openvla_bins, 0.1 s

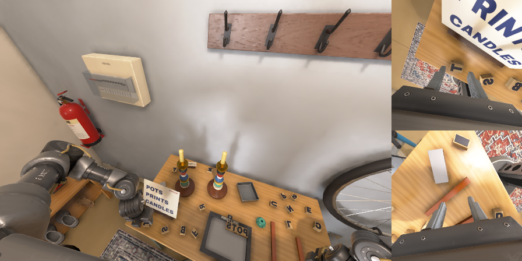R 441 548 521, 0 76 65, -72 45 -53, 52. L -250 448 658, 1 76 65, 100 3 -4, 52. Base. Camera 822, 0 -76 -65

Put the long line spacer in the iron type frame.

140 134 123 128 131 131 120 128 128 128 128 128 128 120 128 128 128
